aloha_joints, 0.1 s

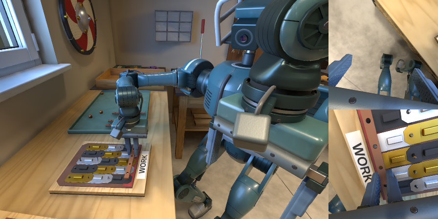R joints 86 34 -80 103 -91 99 16, 442 -114 58, -1 0 -100, 81 -59 -1, 13. L joints 143 47 -120 99 -55 97 -135, 415 243 250, 0 0 -100, 0 -100 0, 110. Torso joints 243. Base. Camera 613 307 455, -52 -72 -46, -82 58 2
[2.495, 0.812, -2.089, 1.729, -0.954, 1.686, -2.352, 1.00, 1.500, 0.587, -1.392, 1.800, -1.588, 1.719, 0.271, 0.12, 0.243, 0.000, 0.000, 0.000]

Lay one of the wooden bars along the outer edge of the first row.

[2.495, 0.812, -2.089, 1.729, -0.954, 1.686, -2.352, 1.00, 1.495, 0.586, -1.395, 1.796, -1.594, 1.714, 0.276, 0.00, 0.243, 0.000, 0.000, 0.000]
